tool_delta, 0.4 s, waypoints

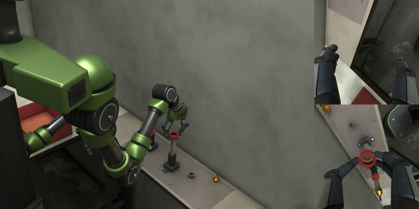R 115 985 1248, -3 100 -1, -91 -3 -42, 32, tips 0 -24 145, 12 25 147, -12 25 146. L -245 1124 1363, 37 84 39, -38 52 -76, 126, tips 0 75 145, 12 -74 147, -12 -74 147. Base. Camera 2027, 2 55 83, 100 -4 0

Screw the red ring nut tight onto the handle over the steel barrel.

R500499517501500502485t500516495i500485496m500485495 L500500500500500500500 B499500500
